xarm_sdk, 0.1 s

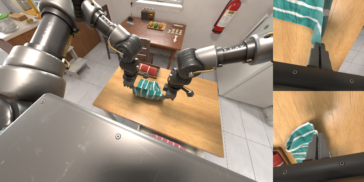R 452 -51 1011, 8 1 -100, -100 0 -8, 2. L 431 186 1025, 9 4 -100, -100 0 -9, 2. Base. Camera 115 26 1521, 50 20 -84, 37 -93 0
right.set_servo_cartesian([451.9, -51.2, 1010.6, -175.3, 0.5, -89.7])
right.set_gripper_position(17)
left.set_servo_cartesian([431.4, 186.2, 1024.5, -175.0, 2.1, -89.8])
left.set_gripper_position(14)
base.move(0.0, 0.0, 0.0)

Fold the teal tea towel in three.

right.set_servo_cartesian([425.6, -52.0, 985.4, -175.7, 0.4, -89.7])
right.set_gripper_position(0)
left.set_servo_cartesian([403.0, 185.6, 997.4, -176.0, 1.7, -89.8])
left.set_gripper_position(1)
base.move(0.1, 0.0, 0.0)
